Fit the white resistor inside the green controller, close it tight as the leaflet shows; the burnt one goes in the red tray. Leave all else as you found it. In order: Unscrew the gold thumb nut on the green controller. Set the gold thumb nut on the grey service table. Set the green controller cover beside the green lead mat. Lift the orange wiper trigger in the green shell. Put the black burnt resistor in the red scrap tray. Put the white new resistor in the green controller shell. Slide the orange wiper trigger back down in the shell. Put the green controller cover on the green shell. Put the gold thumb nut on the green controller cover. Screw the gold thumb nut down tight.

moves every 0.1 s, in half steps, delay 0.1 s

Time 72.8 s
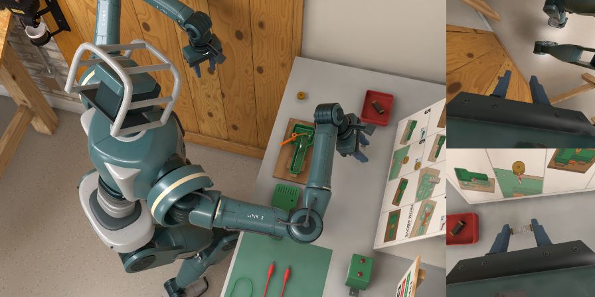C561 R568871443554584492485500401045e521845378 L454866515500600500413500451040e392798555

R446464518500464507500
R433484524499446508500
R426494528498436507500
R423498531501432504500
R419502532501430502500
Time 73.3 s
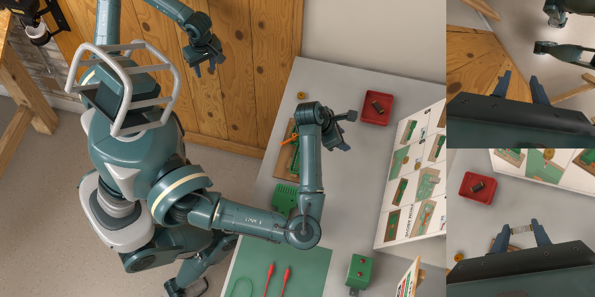C561 R550866450547587517533500406045e519844371 L454866515500600500413500451040e392798555

R417504530502430499500
R426504528503436498500
R440504523505448496500
R459502516505464496500
R474502509505478496500
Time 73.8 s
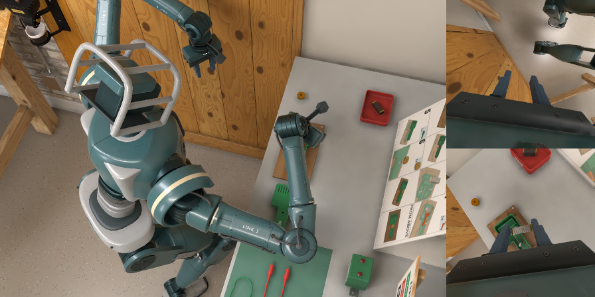C561 R532866457535584541576500435045e517846364 L454866515500600500413500451040e392798555

R488500504502490499500
hold
R501500502500500500500
hold
B499499499
B497496491
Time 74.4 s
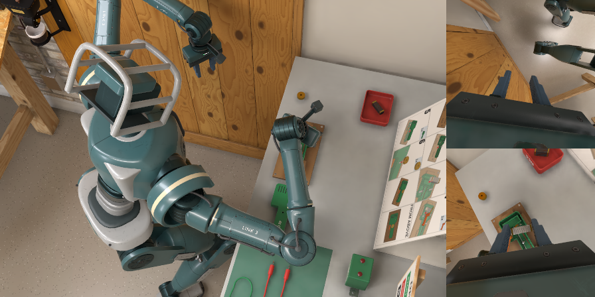C561 R531866458533584543579500439045e516847363 L454866515500600500413500451040e392798555

B492490477
B487484461
B482478448
B478474438
B475472432
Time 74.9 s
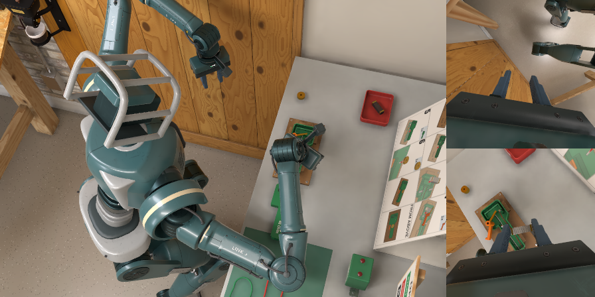C561 R531866431539584538570500429045e502846335 L463866498500600499407500463040e409798543

B475472431
B477474435
B479476441
B483480453
B488486467
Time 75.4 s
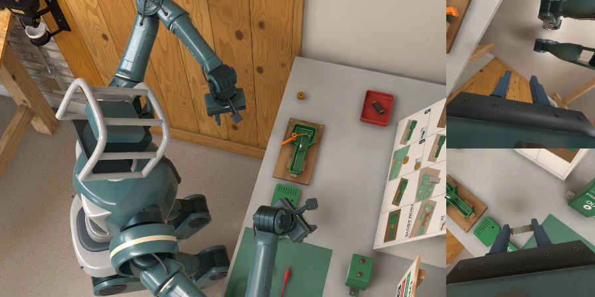C561 R522866381547584528551500414045e471847297 L472866463500600500401500487040e429798521

R500500503 B495494483
hold
hold
hold
hold
